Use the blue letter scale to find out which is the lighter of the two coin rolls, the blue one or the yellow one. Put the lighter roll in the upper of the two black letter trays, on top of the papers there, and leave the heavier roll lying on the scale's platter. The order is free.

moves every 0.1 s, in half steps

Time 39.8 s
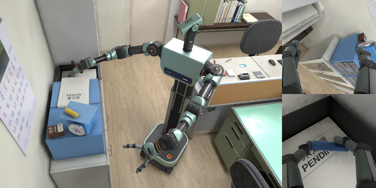C545 R365798602437568537542491590062t500455645i512518643m488550646e470754623 L499763388416553485449437559126t500575645i512426647m488426647e593745463

R506532500
R506520500
hold
R504498502
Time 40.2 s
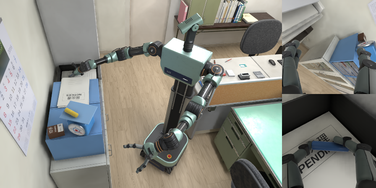C545 R365803602437568537542491590062t500455645i512518643m488550646e471757621 L499763389416553485449437559126t500575645i512426647m488426647e593745463

hold
hold
Rt500517498m500474498
Rt500506500m500491500
Rt500499500i500501500m500501500
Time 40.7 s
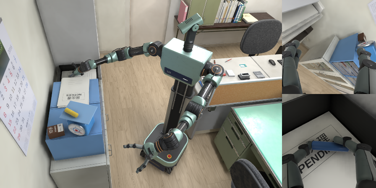C545 R365803602437568537542491590063t500454645i512518643m488551646e471757621 L499763389416553485450437559126t500575645i512426647m488426647e593745463

Rt500498500i500502500m500502500
Rt500497500i500504500m500502500
Rt500496500i500505500m500503500
Rt500487500i500523503m500512500
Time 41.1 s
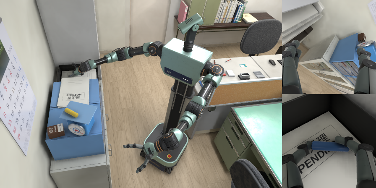C545 R365803602437568537542491590070t500451645i512523643m488555646e471757621 L499763389416553485450437559126t500575645i512426647m488426647e593744463

Rt500483499i500535503m500514500
Rt500482499i500530502m500508500
Rt500485498i500518500m500499500
Rm500495500
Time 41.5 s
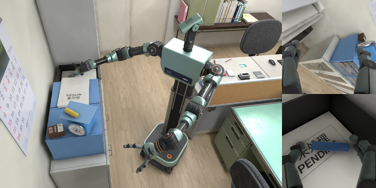C545 R365803602437568537542491590111t500431644i512556647m488564647e471757621 L499763389416553485450437559126t500575645i512426647m488426647e593744463

Ri500503500m500494500
R504496502i500502500m500495500
R504482502t500501500m500497500
R503464500t500503501
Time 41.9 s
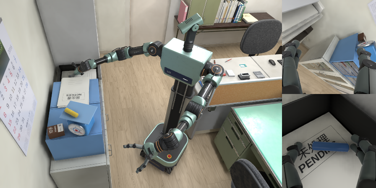C545 R365801602437568537542491590111t500429644i512558647m488558646e471757621 L499763389416553485450437559126t500575645i512426647m488426647e593744463

R503446500t500508502
R506434500t500510502
R509420495t500509501
R511414485
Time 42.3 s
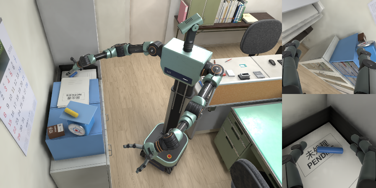C545 R365787601436568537542491590101t500440646i512558647m488558646e469749625 L499763389416553485450437559126t500575645i512426647m488426647e593745463

R514416474
R518422463
R516436464
R516446467
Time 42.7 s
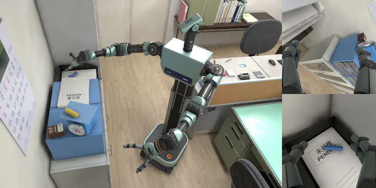C545 R368772594437568537542491590100t500441646i512558647m488558646e467747622 L499763389416553485449437559126t500575645i512426647m488426647e593744463

R514458474
R511466482
R509480492
hold
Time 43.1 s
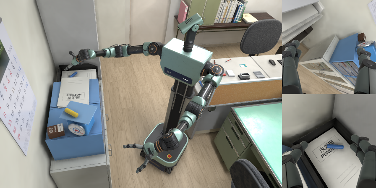C545 R369766590437568537542491590100t500441646i512558647m488558646e466748618 L499763389416553485449437559126t500575645i512426647m488426647e593745463

hold
hold
R504498502
hold
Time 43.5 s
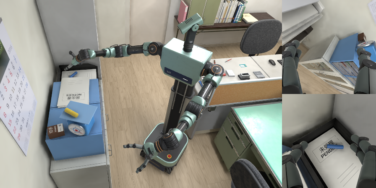C545 R369766590437568537542491590100t500441646i512558647m488558646e466748618 L499763389416553485450437559126t500575645i512426647m488426647e593745463

hold
hold
hold
hold
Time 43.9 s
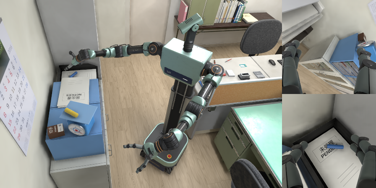C545 R369766590437568537542491590100t500441646i512558647m488558646e466748618 L499763389416553485450437559126t500575645i512426647m488426647e593745463

done
